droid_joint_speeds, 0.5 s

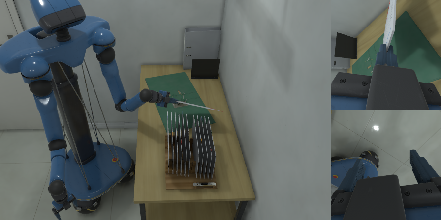R joints 31 14 90 0 -104 -31, 459 -443 713, 0 0 -100, 0 -100 0, 94. L joints 0 11 128 -53 -97 -25, 501 394 997, 36 80 -48, 26 -58 -77, 2. Torso joints 576. Base. Camera 1364 -660 2155, -50 55 -67, 74 67 1

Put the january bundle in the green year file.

[0.00, 0.00, 0.00, 0.00, 0.00, 0.00, 0.00, -0.34, -0.30, -0.84, -1.09, 0.06, 0.66, 0.99, 0.000, 0.000, 0.000, 0.000]
